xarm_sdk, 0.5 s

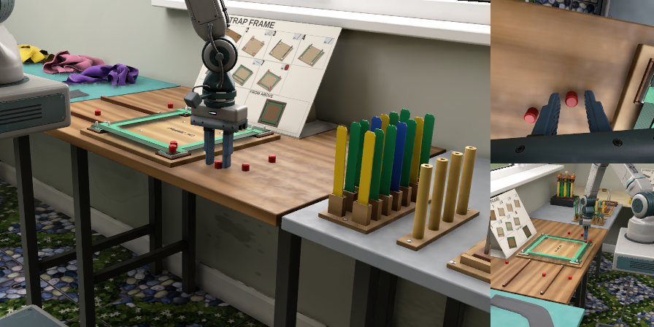R 380 -339 17, 0 0 -100, -20 98 0, 30. Base. Camera -550 -1202 422, 73 62 -31, 65 -76 3
arm.set_servo_cartesian([379.5, -339.3, 17.0, -180.0, 0.0, -168.7])
arm.set_gripper_position(233)
base.move(0.0, 0.0, 0.0)

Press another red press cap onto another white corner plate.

arm.set_servo_cartesian([379.6, -339.4, 23.8, -180.0, 0.0, -168.8])
arm.set_gripper_position(2)
base.move(0.1, 0.0, 0.0)
